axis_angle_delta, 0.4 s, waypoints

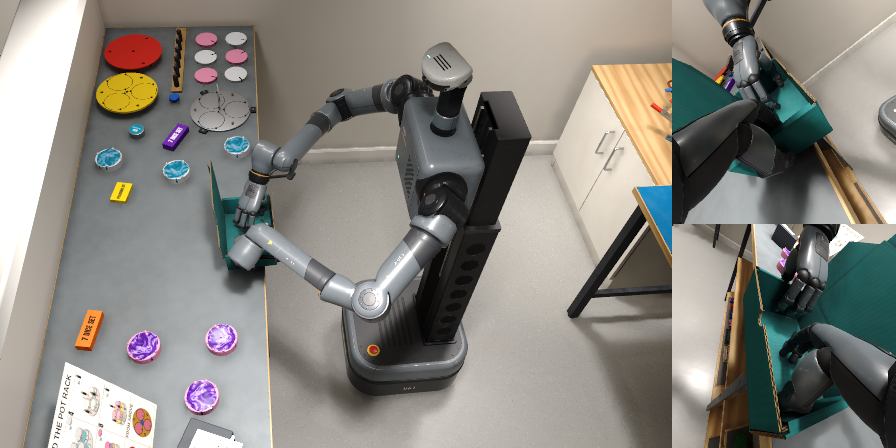R 555 -49 868, 1 0 -100, 54 84 1, 58, tips 16 9 123, 27 84 124, 6 83 124, -16 84 121. L 571 108 880, 1 -2 -100, -5 100 -2, 15, tips 17 -35 121, 25 -67 124, 6 -68 124, -14 -67 120. Base. Camera 522 1170 2408, -11 -61 -79, -99 11 5

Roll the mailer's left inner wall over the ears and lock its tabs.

right position: 0.0 -0.2 -1.6; rotation: -0.24 0.57 0.79 1.0; gripper: 5.5; thumb: 0.1 0.3 0.1; index: 0.0 -0.3 0.0; middle: 0.0 0.0 0.0; ring: 0.0 0.0 0.0
left position: 0.3 0.5 -0.6; rotation: -0.92 -0.10 0.37 1.5; gripper: 0.0; thumb: 0.1 -1.6 -0.6; index: -0.1 2.0 -0.6; middle: 0.0 1.1 -0.3; ring: 0.0 0.5 -0.1
base: 0.0 0.0 0.1
